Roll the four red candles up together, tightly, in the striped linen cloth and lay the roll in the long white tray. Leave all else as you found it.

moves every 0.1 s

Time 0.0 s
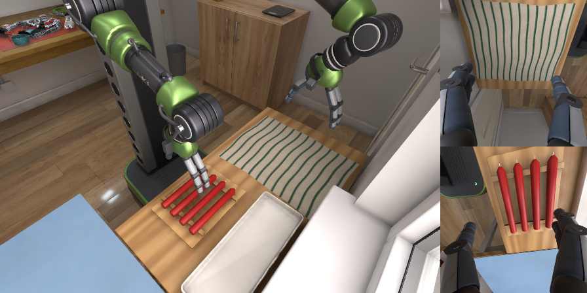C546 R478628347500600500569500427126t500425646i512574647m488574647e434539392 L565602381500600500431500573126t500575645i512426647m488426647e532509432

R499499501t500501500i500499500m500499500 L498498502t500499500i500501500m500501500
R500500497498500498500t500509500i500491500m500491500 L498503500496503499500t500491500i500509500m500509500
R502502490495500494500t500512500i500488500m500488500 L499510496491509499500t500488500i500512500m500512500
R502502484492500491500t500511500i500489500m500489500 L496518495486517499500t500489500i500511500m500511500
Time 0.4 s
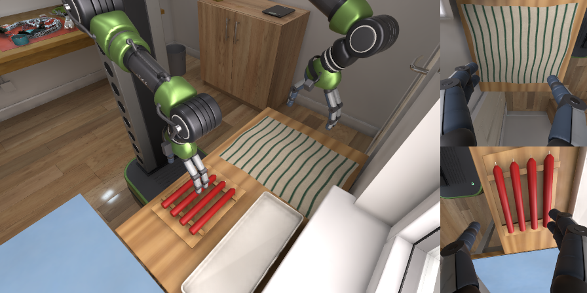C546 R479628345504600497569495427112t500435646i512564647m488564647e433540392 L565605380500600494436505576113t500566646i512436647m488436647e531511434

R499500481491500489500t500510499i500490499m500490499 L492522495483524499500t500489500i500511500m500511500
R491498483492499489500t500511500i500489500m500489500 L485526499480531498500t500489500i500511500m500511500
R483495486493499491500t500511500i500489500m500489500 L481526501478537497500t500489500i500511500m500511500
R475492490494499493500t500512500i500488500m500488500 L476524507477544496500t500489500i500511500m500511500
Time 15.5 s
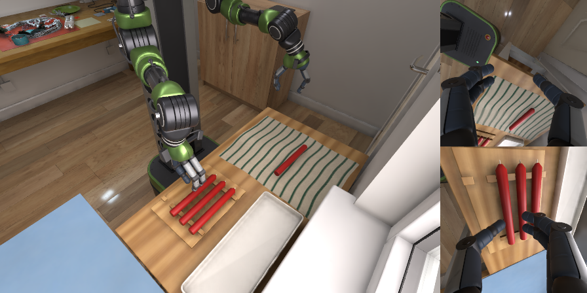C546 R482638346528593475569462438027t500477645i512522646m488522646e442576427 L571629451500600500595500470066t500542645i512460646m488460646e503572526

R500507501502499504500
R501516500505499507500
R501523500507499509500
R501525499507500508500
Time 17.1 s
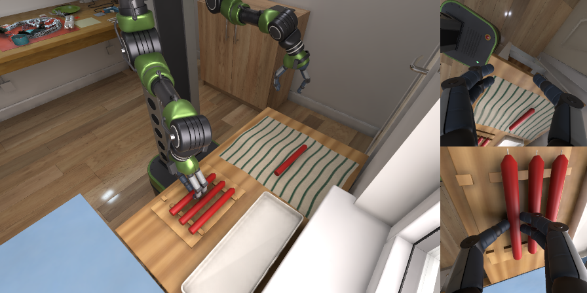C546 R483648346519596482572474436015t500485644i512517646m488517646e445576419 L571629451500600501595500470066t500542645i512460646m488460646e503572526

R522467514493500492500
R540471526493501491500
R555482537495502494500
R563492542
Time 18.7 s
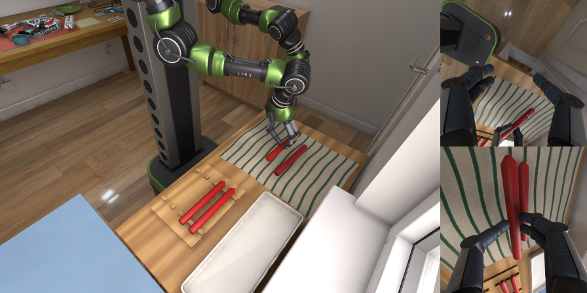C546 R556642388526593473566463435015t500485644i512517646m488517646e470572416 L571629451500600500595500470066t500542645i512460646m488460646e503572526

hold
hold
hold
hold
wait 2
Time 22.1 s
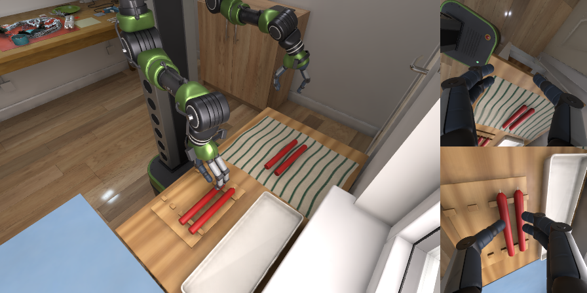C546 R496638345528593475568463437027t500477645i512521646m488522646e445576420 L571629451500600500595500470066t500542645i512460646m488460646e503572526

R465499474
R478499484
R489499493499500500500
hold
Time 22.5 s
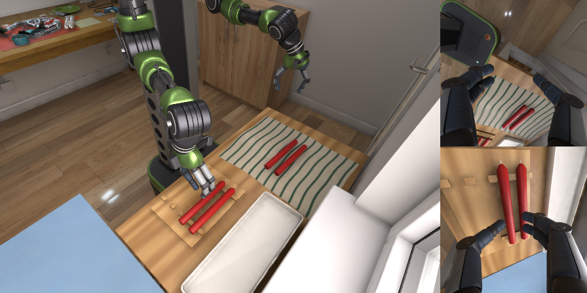C546 R488638340528593475568463437027t500477645i512521646m488522646e445576419 L571629451500600501595500470066t500542645i512460646m488460646e503572526

hold
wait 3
R500500501
R501499501
hold
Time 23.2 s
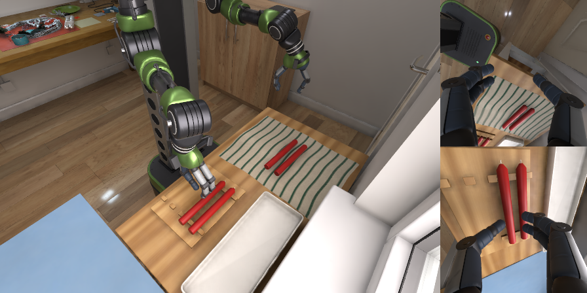C546 R488638340528593475568463437027t500477645i512521646m488522646e445576419 L571629451500600501595500470066t500542645i512460646m488460646e503572526

R500499501
hold
hold
R500508500502499504500
R501517499505498507500
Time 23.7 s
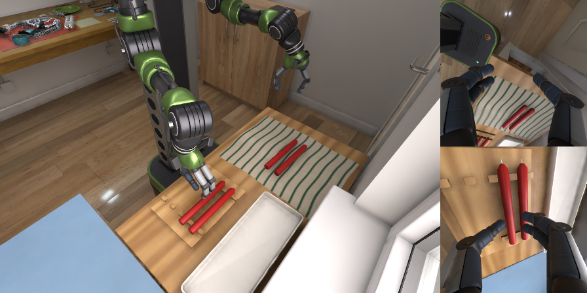C546 R489639340526594476569465437027t500477645i512521646m488522646e446576419 L571629451500600500595500470066t500542645i512460646m488460646e503572526

R502524498507499509500
R501526498507499508500
R501523499
R500518500t500504500i500496500m500497500
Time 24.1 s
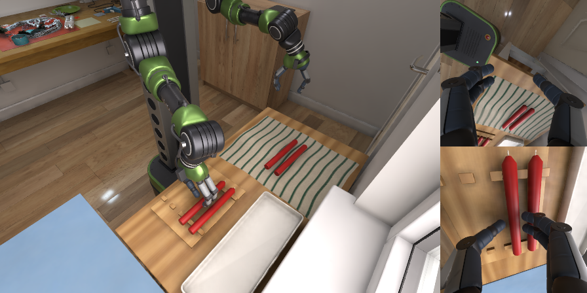C546 R489648339518597483573475436027t500477645i512521646m488522646e450575412 L571629451500600501595500470066t500542645i512460646m488460646e503572526

R500510501501500501500t500505500m500496500
Rt500505500i500496500m500496500
Rt500505500i500501500m500496500
Rt500501500i500499500m500499500
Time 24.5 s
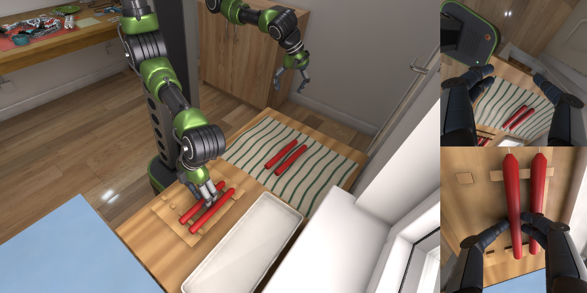C546 R489650339518597484573476435019t500484645i512520647m488519647e451575410 L571629451500600500595500470066t500542645i512460646m488460646e503572526

Rt500504498i500496499m500497499
Rt500506497i500492498m500494498
Rt500508496i500491497m500493497
R499498501499500499500t500508497i500491497m500492497
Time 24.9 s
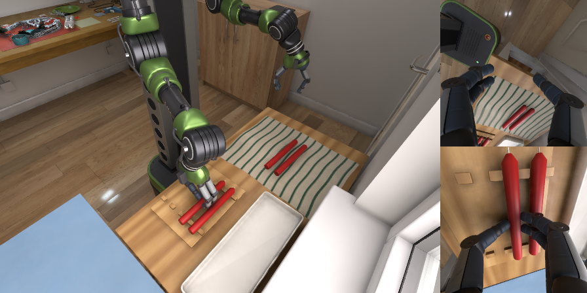C546 R489650339518597484573476435015t500486644i512518646m488518646e451575410 L571629451500600501595500470066t500542645i512460646m488460646e503572526

R500486502497500497500m500492498
R504473505495500494500t500507498
R517468517493501492500
R532471532493501492500i500492498
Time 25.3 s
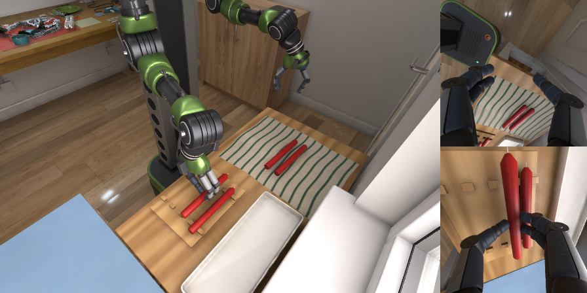C546 R493642342524595478570468437015t500485644i512517646m488517646e448576415 L571629451500600501595500470066t500542645i512460646m488460646e503572526

R544482545495502494500
R551491552
R554498555500502498500
R555501556500502499500
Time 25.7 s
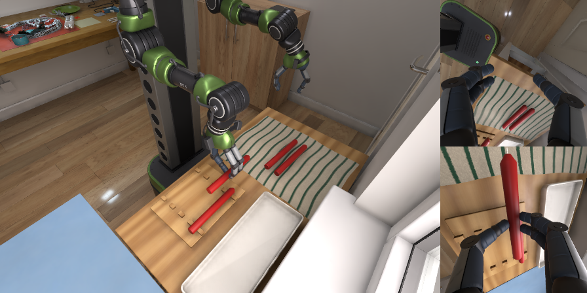C546 R511639358526593474568463437015t500485644i512517646m488517646e446576421 L571629451500600501595500470066t500542645i512460646m488460646e503572526

R555502556501502499500
R555502557501502499500
R555501557501502499500
R554502556
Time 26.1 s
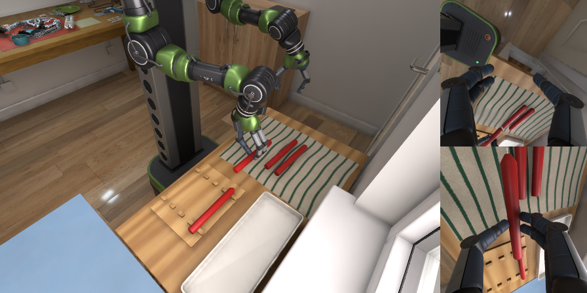C546 R531640377526593473566463435015t500485645i512517646m488517646e450576420 L571629451500600501595500470066t500542645i512460646m488460646e503572526

R551503552
R545505547
R537505538
R528504529
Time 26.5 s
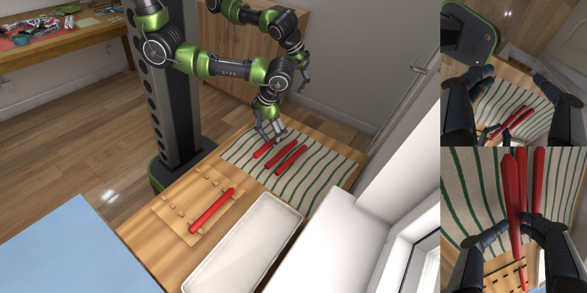C546 R547641391526593473566463435015t500485645i512517646m488517646e460574419 L571629451500600501595500470066t500542645i512460646m488460646e503572526

R517502518
hold
R501499503500501500500
hold
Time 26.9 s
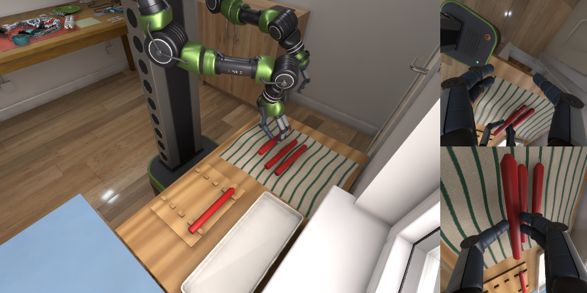C546 R550642394526593473565463434015t500485645i512517646m488517646e463574419 L571629451500600500595500470066t500542645i512460646m488460646e503572526

R499499500500500500500
hold
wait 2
R500511499505500504500
R501521497509500509500
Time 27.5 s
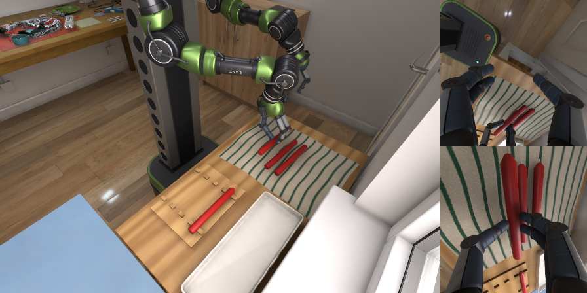C546 R550643394525593474566464434015t500485645i512517646m488517646e464573419 L571629451500600500595500470066t500542645i512460646m488460646e503572526

R502526497510500510500
R501523498508500508500t500506498i500495498m500496499
R500514500505500505500t500502499i500498499m500498499
Rt500499500i500501500m500501500
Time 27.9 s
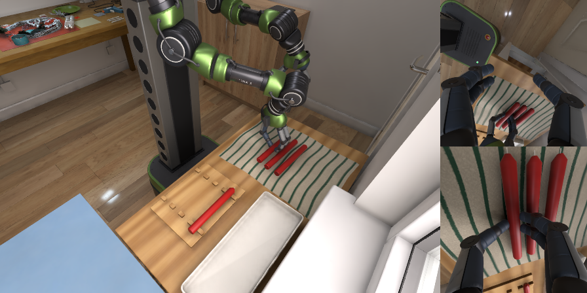C546 R550651394516598484569478431016t500484645i512517646m488517646e474570415 L571629451500600501595500470066t500542645i512460646m488460646e503572526

Rt500498500i500502500m500502500
R498500500t500497500i500503500m500503500
Rt500497500i500503500m500503500
Rt500497500
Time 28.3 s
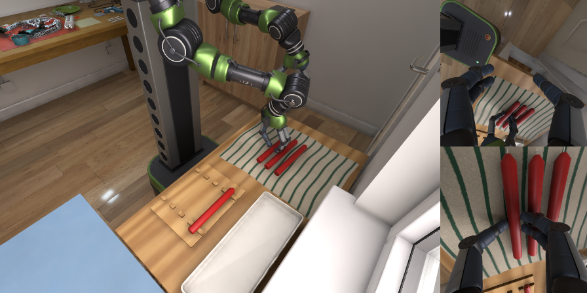C546 R550651394515598485569479431022t500481645i512520646m488520646e474570414 L571629451500600500595500470066t500542645i512460646m488460646e503572526

Rt500497500
R499497500t500497500i500501500
R497485501497500497500t500498501
R494473498494500493500
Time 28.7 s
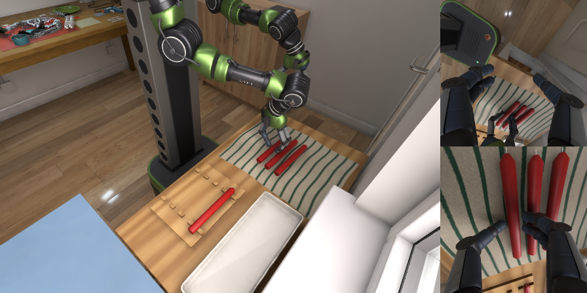C546 R550650394516598485569478431026t500478645i512522647m488521646e473571415 L571629451500600500595500470066t500542645i512460646m488460646e503572526

R483467486491500490500m500501500
R471470471491500490500t500499500
R460480456493499493500
R454489446
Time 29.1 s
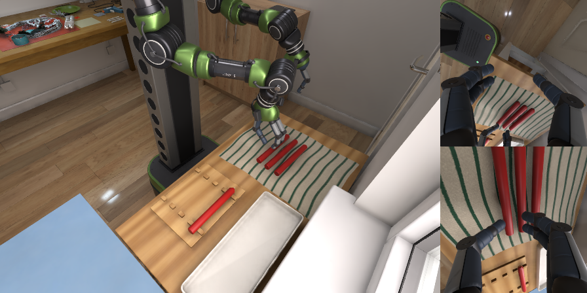C546 R542640386526593475566464434028t500477645i512522647m488522646e459575418 L571629452500600500595500470066t500542645i512460646m488460646e503572526

R451496441498499499500
R450498439499499500500
R450498439499498500500
R450498439
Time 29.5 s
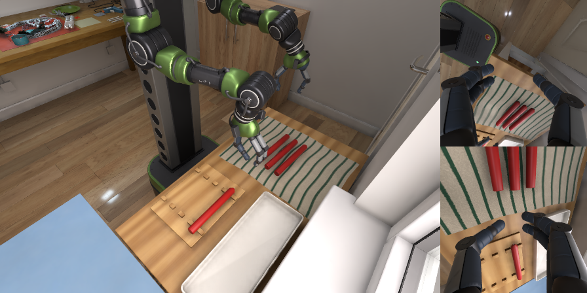C546 R525639366528593475567463436028t500477645i512522647m488522646e451576418 L571629451500600500595500470066t500542645i512460646m488460646e503572526

R449499440
R449499440499499501500
R453499444
R458499449499499501500
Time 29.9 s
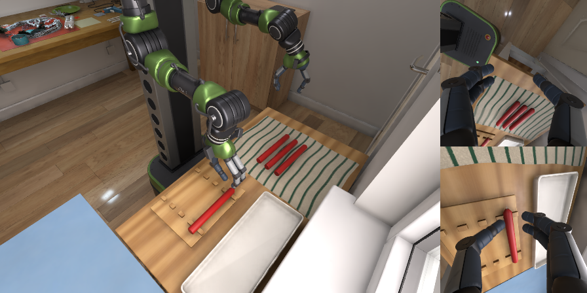C546 R507638346528593475568462437028t500477645i512522647m488522646e449576416 L571629451500600500595500470066t500542645i512460646m488460646e503572526

R465499458
R473498467500499500500
R483499481
R492499491
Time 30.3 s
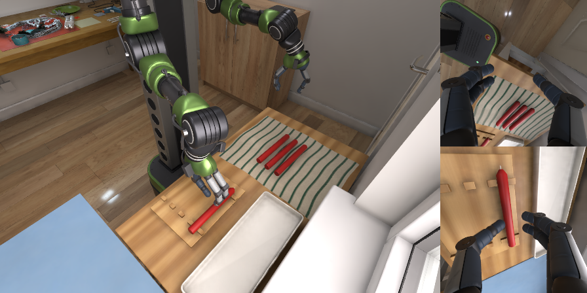C546 R496638334528593476568463437028t500477645i512522647m488522646e450575412 L571629451500600500595500470066t500542645i512460646m488460646e503572526

hold
hold
hold
R500508500502500504500
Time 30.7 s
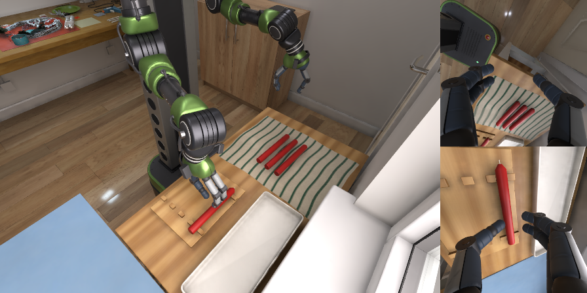C546 R496638333528593475569463437028t500477645i512522647m488522646e450575411 L571629451500600500595500470066t500542645i512460646m488460646e503572526

R500516500504499507500
R500523500506499509500
R500525500506500509500
R500522500
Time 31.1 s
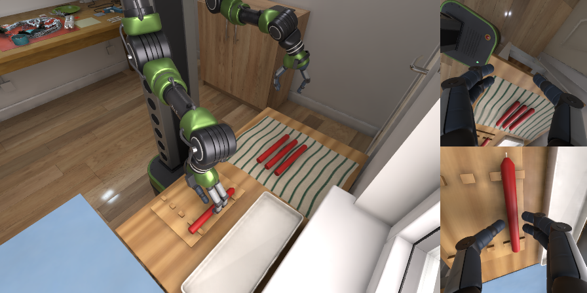C546 R496646333519597482572474436028t500477645i512522647m488522646e454574406 L571629451500600501595500470066t500542645i512460646m488460646e503572526

R500517500502500503500t500504500i500496500m500496500
R500510500t500505500i500495500
Rt500505500m500495500
Rt500504500i500500499m500495500
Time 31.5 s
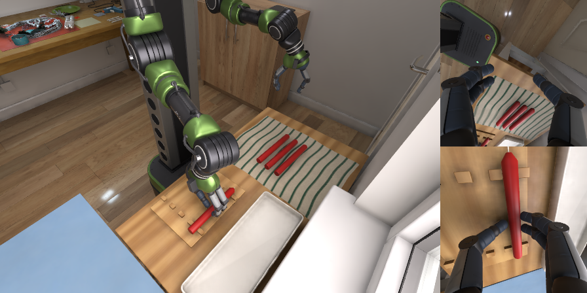C546 R496650333518597483572476435020t500482645i512519647m488519647e456573403 L571629451500600500595500470066t500542645i512460646m488460646e503572526

Rt500501500i500498500m500499500
Rt500503499i500496499m500497499
Rt500506497i500493498m500494498
Rt500508496i500491497m500492497
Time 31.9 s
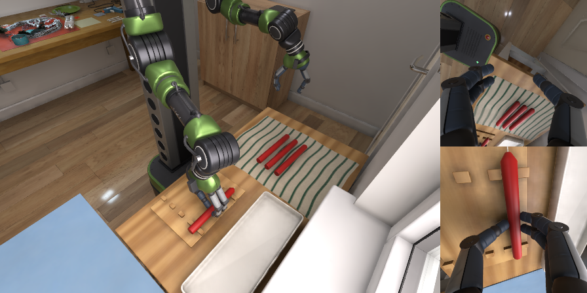C546 R496650332518597483572476436016t500484644i512518646m488518646e456573403 L571629451500600501595500470066t500542645i512460646m488460646e503572526

R499498502t500507497
R500486503498500497500t500507498i500491498m500492498
R503473506495500494500
R513468521493501492500i500492498m500493498
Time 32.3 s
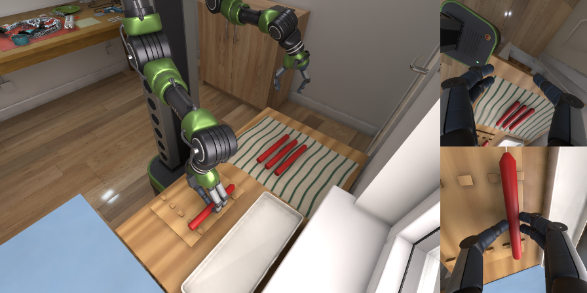C546 R497645334521596480571471436015t500484644i512516646m488516646e454574406 L571629451500600501595500470066t500542645i512460646m488460646e503572526

R524471539493501491500t500509497
R534482555495502494500
R539492563
R541499566499502499500
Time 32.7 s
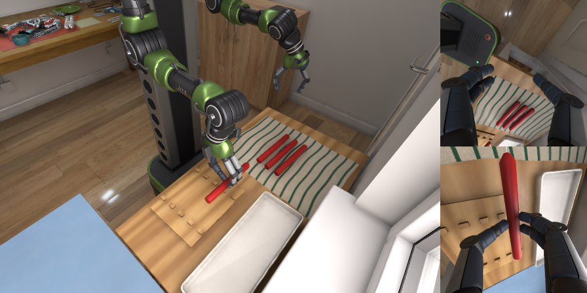C546 R509639351526593474568463437015t500484644i512516646m488516646e449576417 L571629451500600500595500470066t500542645i512460646m488460646e503572526

R542501567500502499500
R542501567
R541502568501502499500
R541502568501502499500
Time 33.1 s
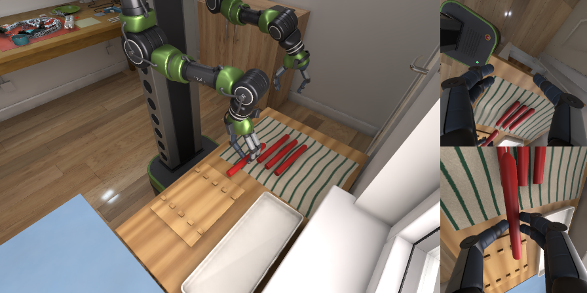C546 R525640373526593472566462435015t500484644i512516646m488516646e448576421 L571629451500600501595500470066t500542645i512460646m488460646e503572526

R541503567501502499500
R539504562
R535505556
R529505546
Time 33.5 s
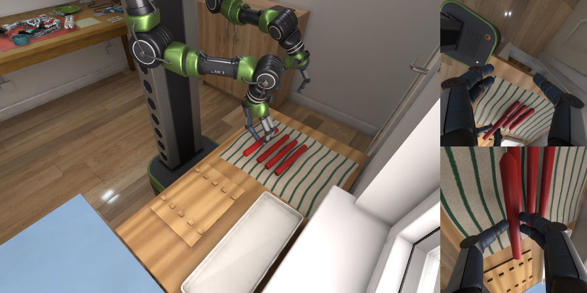C546 R539641394526592472565462434015t500484644i512516646m488516646e452576421 L571629451500600501595500470066t500542645i512460646m488460646e503572526

R521504536
R513502522
hold
R501500503
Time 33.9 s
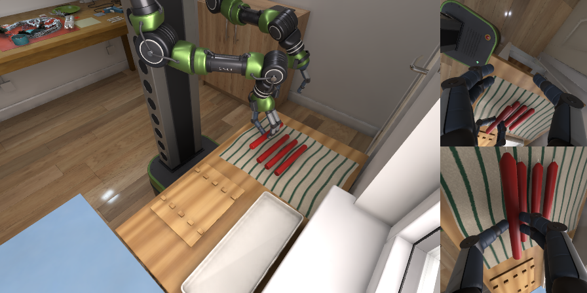C546 R544642401526593473565462434015t500484644i512516646m488516646e456575421 L571629451500600500595500470066t500542645i512460646m488460646e503572526

hold
hold
hold
R500510499505500505500
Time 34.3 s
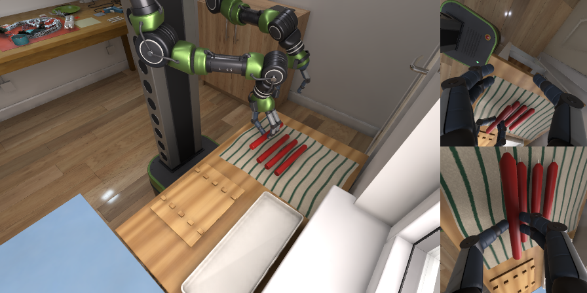C546 R544642401526593473565463434015t500484644i512516646m488516646e456575421 L571629451500600500595500470066t500542645i512460646m488460646e503572526

R501520498509500509500
R501524497511500511500
R501522498509500509500t500506498i500494498m500495498
R500514499t500502499i500498499m500498499
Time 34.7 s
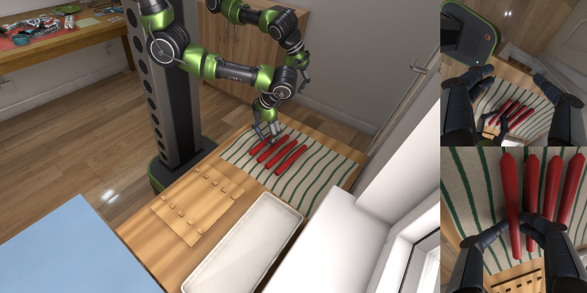C546 R544650400515598484569478431015t500484644i512516646m488517646e465573418 L571629451500600500595500470066t500542645i512460646m488460646e503572526

Rt500499500i500501500m500501500
R498501501t500498500i500502500m500502500
Rt500497500i500503500m500503500
Rt500497500i500503500m500503500
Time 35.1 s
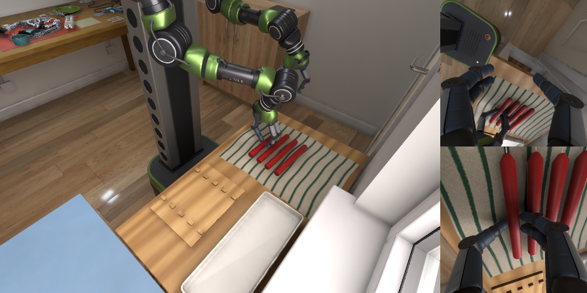C546 R544651400515598485569479430021t500481645i512519647m488519646e467573418 L571629451500600500595500470066t500542645i512460646m488460646e503572526

Ri500503500m500503500
Rt500497500
R499499500499500499500t500498501
R498497501495500495500t500498501i500501500m500501500
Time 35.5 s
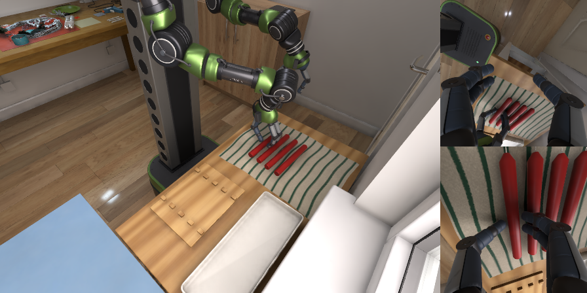C546 R544651400515598484569478430026t500478645i512521647m488521646e466573418 L571629451500600500595500470066t500542645i512460646m488460646e503572526

R498495502491500490500
R498493502488500487500
R499492501487500486500
R502493497490500489500
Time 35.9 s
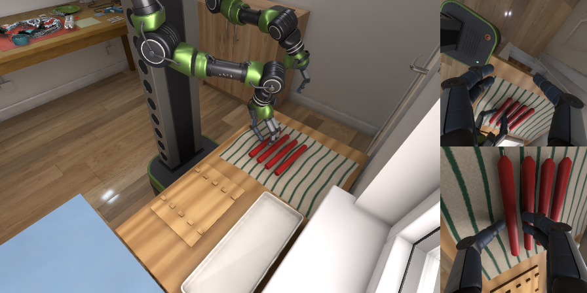C546 R544649400528591471564460435027t500477646i512522647m488522646e457575421 L571629451500600500595500470066t500542645i512460646m488460646e503572526

R506496493494500493500
R510498490
R511500489
R512500489
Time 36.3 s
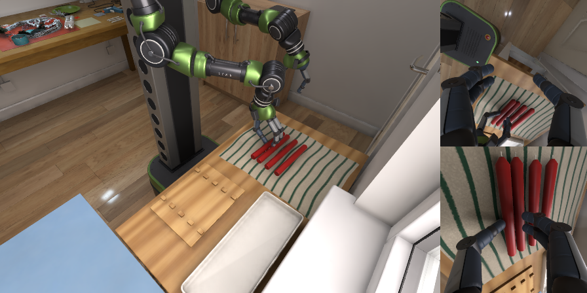C546 R547649397532589468563455436027t500477646i512522647m488522646e457575421 L571629451500600500595500470066t500542645i512460646m488460646e503572526

R512499489
R511499489
R510499490
R508500491
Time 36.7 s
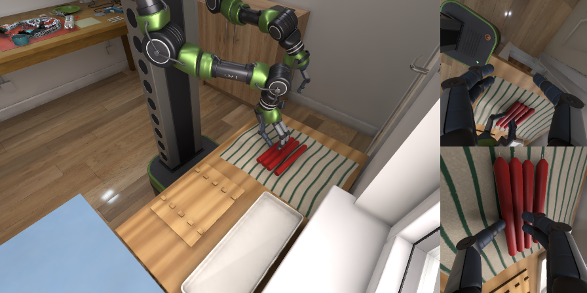C546 R551648393532589468563455436027t500477646i512522647m488522646e462574420 L571629451500600500595500470066t500542645i512460646m488460646e503572526

R507499493
R504497496
R501494499500500501500
R499490501504500504500
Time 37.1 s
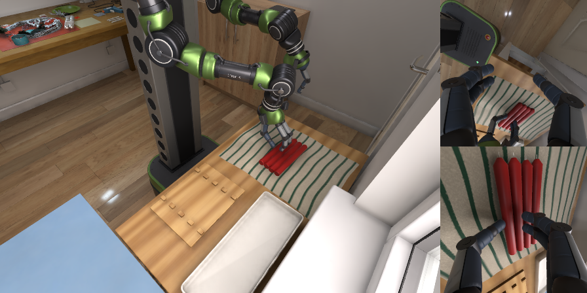C546 R553647391531590468563456436027t500477646i512522647m488522646e464574419 L571629451500600500595500470066t500542645i512460646m488460646e503572526

R498486501507500508500
R497483500509500509500
R495480500508500508500
R491477500503500503500
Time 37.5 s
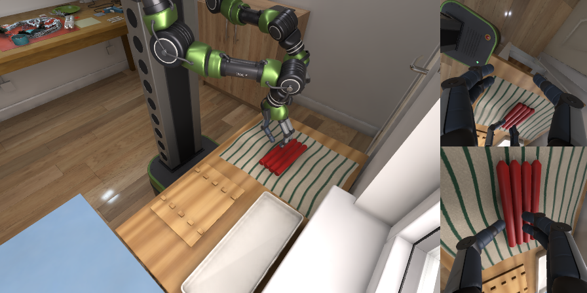C546 R551642392523595477566468432027t500477646i512522647m488522646e468572417 L571629451500600500595500470066t500542645i512460646m488460646e503572526

R487475501497499497500t500496500i500504500m500504500
R485482501495495493500t500487500i500512500m500512500
R485490501496490491500t500481500i500519500m500519500
R485498500498484491500
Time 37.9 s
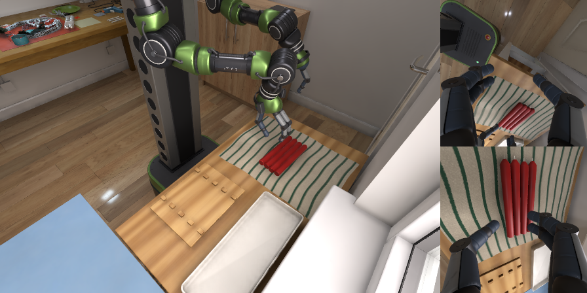C546 R547636392532592475568460439054t500464646i512535647m488535647e460574419 L571629452500600500595500470066t500542645i512460646m488460646e503572526

R483501500499479490500 L499500499
R481502500498473489500m500504500 L497501497500502500500
R478502500497468488500 L494503496500504500500
R476503500495464487500 L490504494500506500500
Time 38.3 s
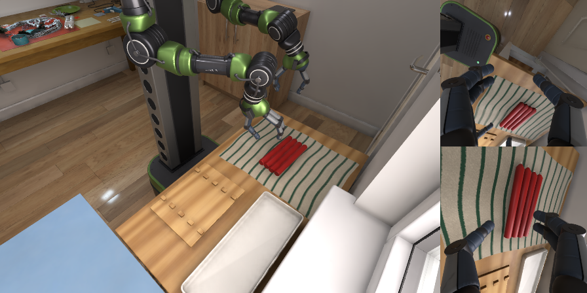C546 R541637392550586486578449465066t500458646i512541647m488541647e448576422 L570630450500600501594500467066t500542645i512460646m488460646e504572526

R474503500493460487500 L487506493500507500500
R473503500492456487500 L486506491500508500500
R474503500490453488500 L486507491500508500500
R474503500488450489500 L487507490500508500500
